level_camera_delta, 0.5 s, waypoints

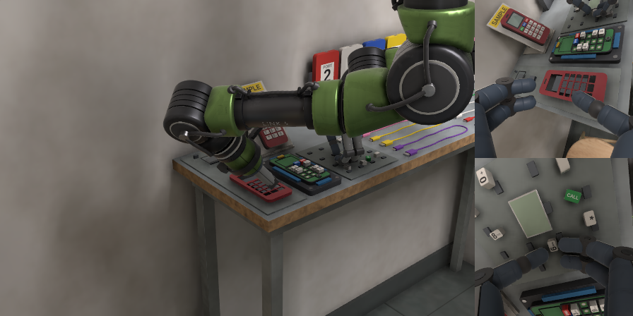R 207 529 1111, -3 100 7, 34 8 -94, 11, tips 0 -15 129, 12 14 130, -12 14 130. L 13 450 951, 19 52 83, 68 54 -49, 40, tips 0 29 130, 12 -28 131, -12 -28 131. Base. Camera 534, -1 42 91, 100 3 0

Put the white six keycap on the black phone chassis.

R500501500500500500489t500507500i500494500m500494500 L500500500t500500500i500500500m500500500 B500500500
